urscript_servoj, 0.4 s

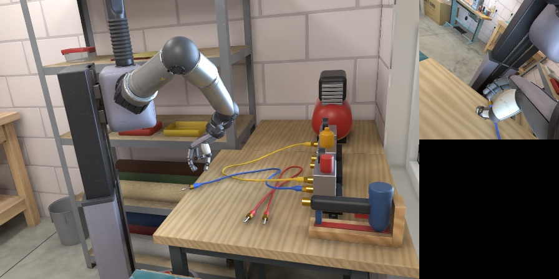R joints 141 52 12 130 130 68 72, 240 -221 106, -10 -26 -96, -86 51 -5, 26, tips 12 20 104, 20 59 105, 6 58 105, -8 34 55. Torso joints 805. Base. Camera 118 -1261 558, 15 93 -33, 98 -19 -10
servoj([2.4550, 0.9045, 0.2066, 2.2738, 2.2647, 1.1946, 1.2625])
rq_move(173)
set_thumb([0.012, 0.020, 0.104])
set_index([0.020, 0.059, 0.105])
set_middle([0.006, 0.058, 0.105])
set_ring([-0.008, 0.034, 0.055])
set_torso([0.805])
set_base([0.000, 0.000, 0.0000])

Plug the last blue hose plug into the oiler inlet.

servoj([2.3642, 0.9651, 0.2472, 2.2663, 2.4753, 0.9118, 1.5699])
rq_move(174)
